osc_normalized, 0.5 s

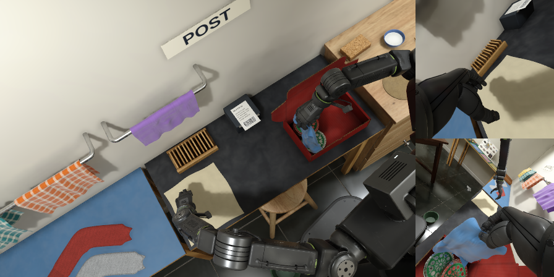R 423 -77 263, 0 0 -100, 21 98 0, 0, tips 14 39 101, 17 50 105, 4 48 104, -11 45 102, -23 46 92. L 561 407 97, 0 0 -100, -91 42 0, 59, tips 13 -4 104, 18 -75 105, 3 -75 105, -11 -76 102, -23 -77 91. Base. Camera 138 340 1502, 38 -10 -92, -67 -72 -19

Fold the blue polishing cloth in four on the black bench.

[0.001, 0.001, -0.003, 0.000, 0.000, 0.000, 1.00, 0.000, 0.000, 0.000, 0.000, 0.000, 0.000, 0.000, 0.000, 0.000, 0.000, 0.000, 0.000, 0.000, 0.000, 0.000, 0.000, 0.000, 0.000, 0.000, 0.000, 0.000, -0.47, 0.000, 0.000, 0.000, 0.000, 0.000, 0.000, 0.000, 0.000, 0.000, 0.000, 0.000, 0.000, 0.000, 0.000, 0.000, 0.000, 0.000, 0.000]
